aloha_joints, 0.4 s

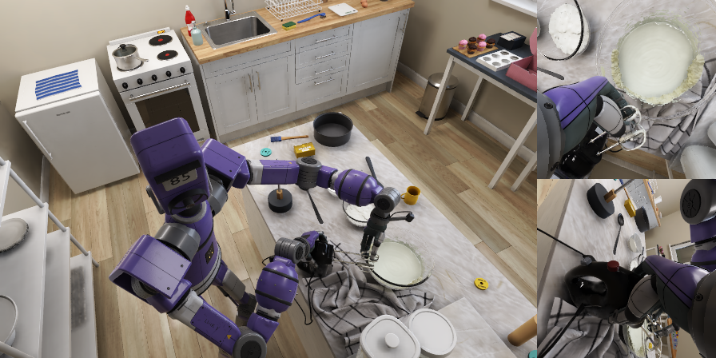R joints 63 11 -72 111 39 -67 -23, 368 170 144, 49 9 -86, -19 98 0, 76, tips 22 2 125, 21 94 128, 3 92 125, -13 90 122. L joints 77 38 -55 62 83 -96 113, 545 215 147, -2 -82 -57, 16 -57 81, 11, tips 16 -30 123, 22 -53 124, 4 -59 123, -12 -57 121. Torso joints 516. Base. Camera 494 -435 1209, -29 61 -73, 93 36 -7
[1.349, 0.671, -0.968, 1.077, 1.455, -1.678, 1.978, 0.12, 0.016, -0.030, 0.123, 0.022, -0.053, 0.124, 0.004, -0.059, 0.123, -0.012, -0.057, 0.121, 1.107, 0.186, -1.261, 1.945, 0.676, -1.165, -0.397, 0.79, 0.022, 0.002, 0.125, 0.021, 0.094, 0.128, 0.003, 0.092, 0.125, -0.013, 0.090, 0.122, 0.516, 0.000, 0.000, 0.000]

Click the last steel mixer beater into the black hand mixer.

[1.321, 0.706, -0.958, 1.155, 1.464, -1.672, 2.025, 0.00, 0.016, -0.045, 0.119, 0.020, -0.041, 0.120, 0.004, -0.060, 0.123, -0.012, -0.053, 0.119, 1.108, 0.183, -1.260, 1.924, 0.682, -1.152, -0.406, 0.64, 0.026, 0.057, 0.111, 0.021, 0.071, 0.128, 0.003, 0.079, 0.124, -0.012, 0.086, 0.122, 0.515, 0.000, 0.000, 0.000]
